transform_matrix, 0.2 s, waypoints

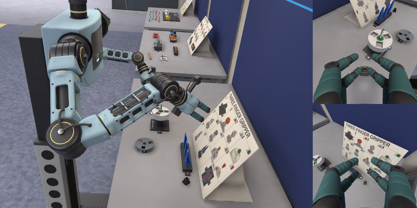R 511 -236 339, 61 47 -64, 61 -79 0, 27, tips 19 -22 131, 19 22 131, -19 21 131, -19 -22 131. L 362 279 127, 49 -53 -69, -74 -67 -1, 28, tips 19 22 131, 19 -22 131, -19 -14 130, -19 12 130. Base. Camera 341 -1059 837, 2 87 -50, 100 1 6
right matrix: 0.509 0.608 0.609 0.511 0.389 -0.794 0.467 -0.236 0.768 0.000 -0.641 0.339; gripper: 0.027; thumb: 0.019 -0.022 0.131; index: 0.019 0.022 0.131; middle: -0.019 0.021 0.131; ring: -0.019 -0.022 0.131
left matrix: 0.455 -0.743 0.490 0.362 -0.517 -0.669 -0.535 0.279 0.725 -0.010 -0.688 0.127; gripper: 0.028; thumb: 0.019 0.022 0.131; index: 0.019 -0.022 0.131; middle: -0.019 -0.014 0.130; ring: -0.019 0.012 0.130
base: 0.000 0.000 0.000

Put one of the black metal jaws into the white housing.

right matrix: 0.508 0.609 0.609 0.510 0.389 -0.793 0.468 -0.235 0.768 -0.001 -0.640 0.339; thumb: 0.019 -0.022 0.130; middle: -0.019 0.022 0.130; ring: -0.019 -0.022 0.130
left matrix: 0.425 -0.777 0.464 0.372 -0.535 -0.629 -0.563 0.220 0.730 -0.009 -0.684 0.147; gripper: 0.027; thumb: 0.019 0.022 0.130; middle: -0.019 -0.002 0.125; ring: -0.019 0.000 0.124
